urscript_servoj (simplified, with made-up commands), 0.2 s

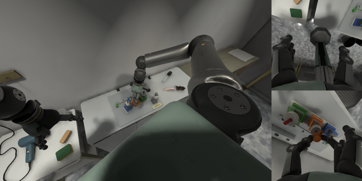R joints 85 64 -110 110 -61 -9 11, 450 -324 154, 5 9 -99, -54 84 5, 16, tips 0 -17 143, 23 77 145, 0 17 145, -23 77 145. L joints 121 33 -108 131 -73 20 -83, 391 125 381, 0 0 -100, 0 -100 0, 126, tips 0 76 145, 23 -74 147, 0 -74 147, -23 -74 147. Torso joints 887. Base. Head -39 53. Camera 111 -46 806, 47 -38 -80, -63 -78 0
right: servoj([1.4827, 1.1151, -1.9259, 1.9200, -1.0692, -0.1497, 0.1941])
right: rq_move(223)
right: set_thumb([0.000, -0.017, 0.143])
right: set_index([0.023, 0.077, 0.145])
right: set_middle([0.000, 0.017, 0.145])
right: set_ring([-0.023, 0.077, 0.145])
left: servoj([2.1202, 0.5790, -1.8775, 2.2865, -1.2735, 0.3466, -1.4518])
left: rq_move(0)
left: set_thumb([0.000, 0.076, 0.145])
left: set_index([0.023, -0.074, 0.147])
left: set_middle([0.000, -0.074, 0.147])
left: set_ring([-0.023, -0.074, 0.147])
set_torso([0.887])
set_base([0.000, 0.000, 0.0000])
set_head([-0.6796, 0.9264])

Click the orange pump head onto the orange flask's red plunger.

right: servoj([1.4723, 1.1113, -1.9327, 1.9117, -1.0608, -0.1560, 0.1889])
right: rq_move(253)
right: set_thumb([0.000, 0.012, 0.127])
right: set_index([0.023, 0.078, 0.145])
right: set_middle([0.000, -0.028, 0.116])
left: servoj([2.1208, 0.5767, -1.8769, 2.2835, -1.2741, 0.3488, -1.4523])
set_base([0.000, 0.000, -0.0003])
